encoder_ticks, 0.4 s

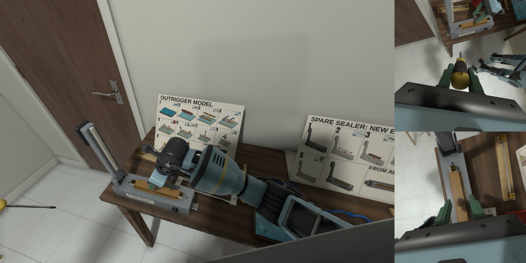R joints 54 6 -57 90 -138 81 -2, 458 82 116, 20 42 -88, 90 -44 0, 42. L joints 100 100 -73 127 -67 78 -27, 316 390 352, 27 -39 -88, -82 -57 0, 33. Torso joints 508. Base. Head -10 41. Camera 109 -15 641, 74 -14 -66, -18 -98 0
2664,2113,1398,3074,482,2967,2024,42,3189,3186,1212,3493,1285,2938,1742,33,508,0,0,2048,1930,2514

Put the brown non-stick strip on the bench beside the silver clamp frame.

2659,2093,1384,3037,467,2938,2020,42,3189,3187,1212,3493,1286,2937,1741,0,508,0,0,2048,1929,2514
